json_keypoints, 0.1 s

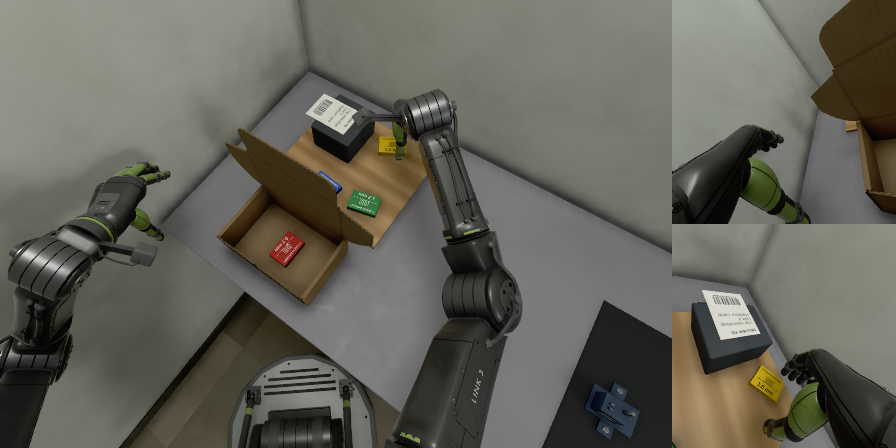R 670 -344 101, -1 1 -100, 99 -12 -1, 66, tips 15 6 125, 21 87 126, 4 87 125, -13 88 122, -28 89 109. L 516 136 179, 32 -2 -95, -94 11 -32, 96, tips 15 12 123, 21 -106 124, 4 -106 125, -13 -107 122, -28 -104 102. Base. Camera 223 -203 710, 39 2 -92, -7 -100 -5
{"right": {"points": [671.1, -345.1, 221.1, 627.2, -339.3, 101.6, 712.5, -349.2, 100.6], "thumb": [15.3, 6.4, 124.8], "index": [20.9, 87.3, 125.5], "middle": [3.8, 87.2, 125.3], "ring": [-12.6, 88.1, 121.9], "little": [-27.6, 88.7, 109.4]}, "left": {"points": [476.9, 138.1, 292.4, 461.2, 141.7, 160.1, 570.2, 129.4, 197.6], "thumb": [15.0, 12.0, 123.1], "index": [21.1, -105.7, 124.2], "middle": [4.0, -106.2, 125.3], "ring": [-12.6, -106.9, 121.5], "little": [-28.2, -104.4, 102.2]}, "base": [0.0, 0.0, 0.000]}

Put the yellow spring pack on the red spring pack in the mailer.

{"right": {"points": [704.2, -342.9, 197.4, 661.9, -336.1, 77.3, 747.1, -349.9, 77.5], "thumb": [15.4, 6.3, 124.8], "index": [20.9, 87.7, 125.5], "middle": [3.8, 87.7, 125.3], "ring": [-12.6, 88.3, 121.9], "little": [-27.8, 90.0, 109.3]}, "left": {"points": [476.9, 138.2, 292.5, 461.1, 141.7, 160.2, 570.2, 129.4, 197.6]}, "base": [0.0, 0.1, 0.000]}
